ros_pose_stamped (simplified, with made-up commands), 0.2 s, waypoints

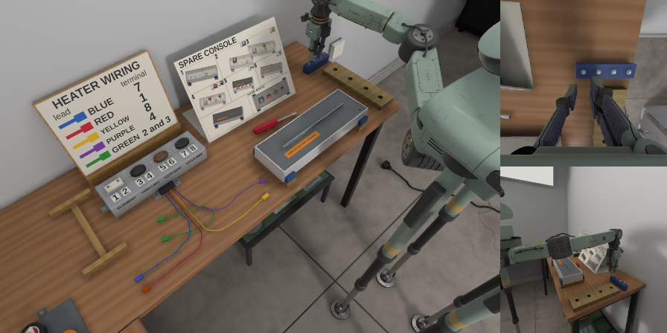R 853 -102 101, 1 -1 -100, 18 -98 1, 22. Base. Camera -41 705 960, 51 -28 -81, -51 -86 -2
pose: {position: {x: 0.8526, y: -0.1024, z: 0.1008}, orientation: {x: 0.996, y: 0.090, z: 0.007, w: 0.003}}
gripper: {position: 0.0220}
base: {forward: 0.0000, left: 0.0000, turn_left: 0.000}

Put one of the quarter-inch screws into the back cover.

pose: {position: {x: 0.8614, y: -0.0988, z: 0.0838}, orientation: {x: 0.996, y: 0.091, z: 0.001, w: 0.000}}
base: {forward: 0.0000, left: 0.0003, turn_left: 0.000}
